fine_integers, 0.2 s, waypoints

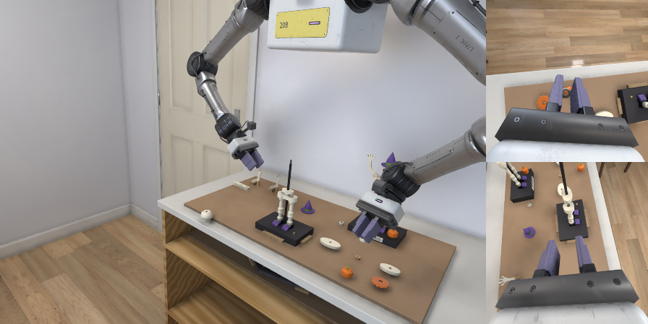R 117 -124 1009, -20 75 -63, 96 26 1, 30. L 96 311 958, 71 0 -71, 0 -100 0, 16. Base. Camera 757 718 1366, -54 -78 -32, -83 56 5
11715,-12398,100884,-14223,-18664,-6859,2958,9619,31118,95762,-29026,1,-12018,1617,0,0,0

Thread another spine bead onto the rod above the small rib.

11718,-12393,100888,-14240,-18542,-6989,2958,9180,26131,98103,-29031,-2,-12059,0,14,-54,1
